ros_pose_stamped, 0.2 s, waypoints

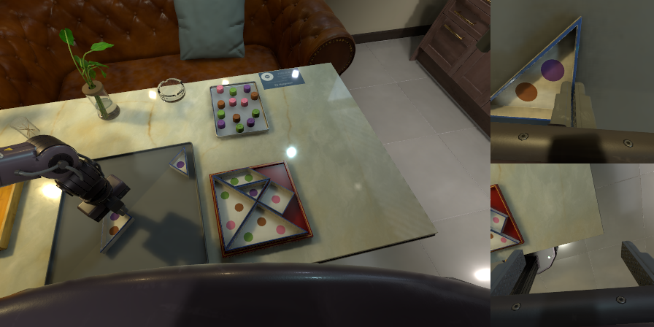R 457 -437 485, 1 0 -100, 0 -100 0, 110. L 372 355 30, 0 -1 -100, 83 -55 1, 2. Base. Camera 123 -1 696, 52 -1 -86, -2 -100 0
right_pose: {position: {x: 0.4568, y: -0.4369, z: 0.4847}, orientation: {x: 1.000, y: 0.001, z: 0.003, w: 0.002}}
right_gripper: {position: 0.1100}
left_pose: {position: {x: 0.3715, y: 0.3546, z: 0.0299}, orientation: {x: 0.881, y: 0.473, z: -0.001, w: 0.003}}
left_gripper: {position: 0.0023}
base: {forward: 0.0000, left: 0.0000, turn_left: 0.000}

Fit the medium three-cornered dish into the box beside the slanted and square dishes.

right_pose: {position: {x: 0.4567, y: -0.4370, z: 0.4846}, orientation: {x: 1.000, y: 0.001, z: 0.003, w: 0.002}}
left_pose: {position: {x: 0.3715, y: 0.3539, z: 0.0511}, orientation: {x: 0.881, y: 0.473, z: -0.001, w: 0.003}}
left_gripper: {position: 0.0000}
base: {forward: -0.0001, left: 0.0001, turn_left: 0.000}
